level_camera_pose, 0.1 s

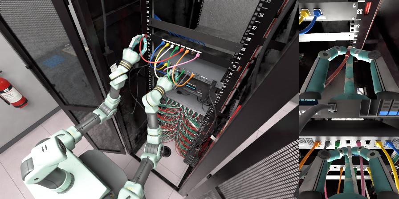R 135 578 680, 59 -9 80, -73 -50 48, 9, tips 0 -12 146, 11 7 146, -11 4 146. L -53 402 750, 49 -46 74, -59 45 67, 8, tips 0 11 145, 13 -8 147, -9 -4 145. Base. Camera 1965, -2 77 64, 100 2 0
R534644420559491580427450548009t500500500i500500500m500500500 L487601437549454574441545567008t500500500i500500500m500500500 B500500500

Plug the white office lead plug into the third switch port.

R534645420559491580428451548018t500524484i470482475m529485476 L487601438549454574441545567011t501483490i470516477m522512484
